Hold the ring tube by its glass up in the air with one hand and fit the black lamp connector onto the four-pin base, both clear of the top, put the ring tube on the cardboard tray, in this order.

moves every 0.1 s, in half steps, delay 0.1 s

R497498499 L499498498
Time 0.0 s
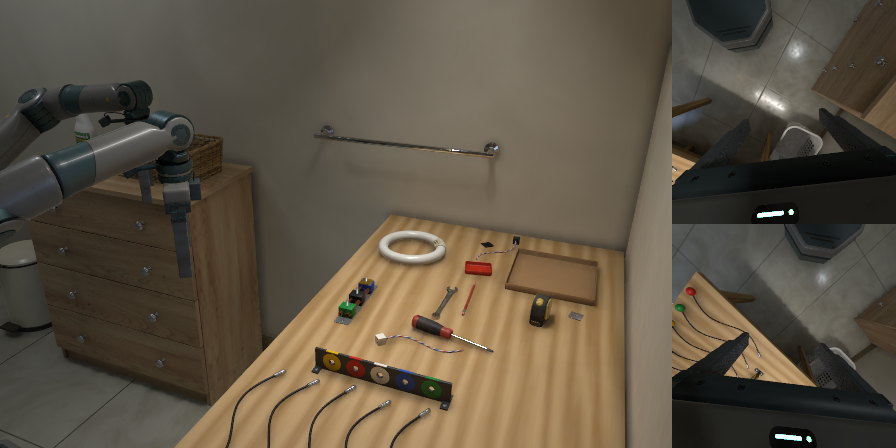C524 R424638516500600500475500597128e360587461 L372643626500600500475500597128e293590655

R496494498 L499494498
R498484497e504492507 L499484498e506488499
R498470497e503476505 L496470498e506472499
R499454498e504460507 L496452498e505458497
R497442499e504454510 L496440498e507450496
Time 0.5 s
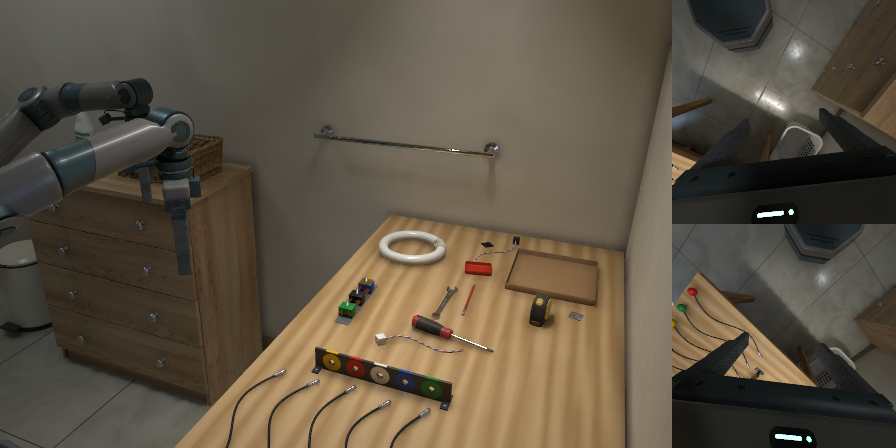C524 R424635515500600500475500597128e360585461 L372641626500600500475500597128e293588655

R497436499e503450512 L499434498e507446496
R497438499e502450511 L499436498e507446496
R499442498e502452508 L499442498e507448496
R498446497e504452507 L499446498e505450497
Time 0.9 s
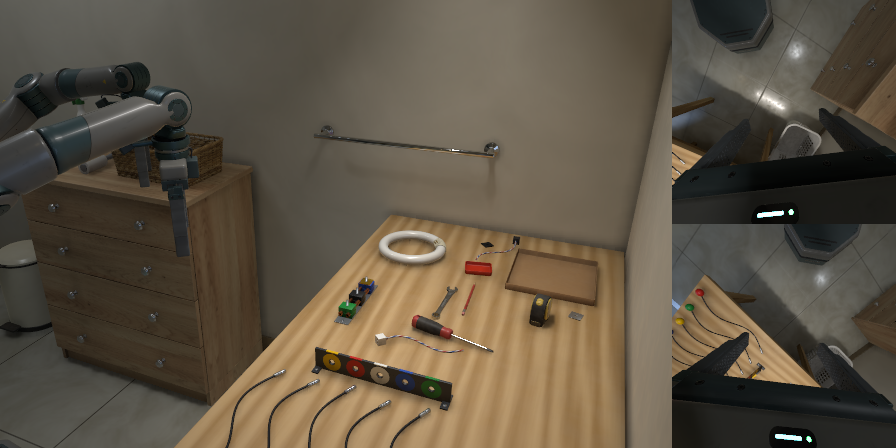C524 R424625516500600500475500597128e360576461 L372630626500600500475500597128e293578655

R498444497e504452507 L499446498e507450496
R498446497e504452507 L499446498e506450499
R497444499e502452508 L496442498e505448497
R497446499e504454507 L496446498e505450497
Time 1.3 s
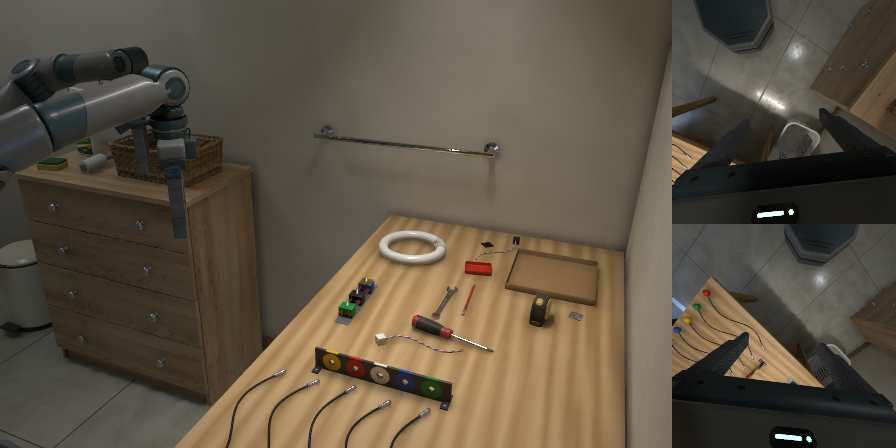C524 R424615515500600500476500597128e360567461 L372621626500600500475500597128e293569655

R497448499e504454507 L497448499e506452499
R498450497e505454504 L499450498e506452499
R498458497e505454501 L499456498e507454500
R498470497e505468501 L498470497e507466500
